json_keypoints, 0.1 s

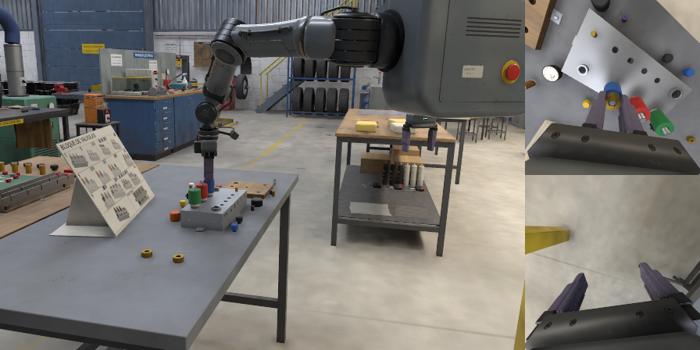R 518 -289 205, 0 0 -100, 0 100 0, 94. L 583 459 127, 0 0 -100, -99 12 0, 26. Base. Camera -891 730 485, 93 -29 -23, -29 -96 2
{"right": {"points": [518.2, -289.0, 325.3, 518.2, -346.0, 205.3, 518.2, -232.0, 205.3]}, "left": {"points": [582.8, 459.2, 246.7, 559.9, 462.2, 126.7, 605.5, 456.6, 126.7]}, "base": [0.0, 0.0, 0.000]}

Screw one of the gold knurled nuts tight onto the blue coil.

{"right": {"points": [518.1, -289.3, 325.3, 518.1, -346.3, 205.3, 518.2, -232.3, 205.3]}, "left": {"points": [582.8, 459.1, 246.7, 552.5, 463.1, 126.8, 612.9, 455.4, 126.7]}}
